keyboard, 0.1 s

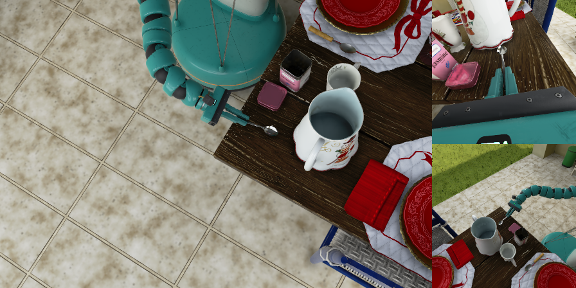R -50 1455 496, 86 35 -38, -40 0 -92, 7. Camera 1488, -9 96 28, 100 9 0

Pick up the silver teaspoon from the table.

> d1 r17 w2 x7
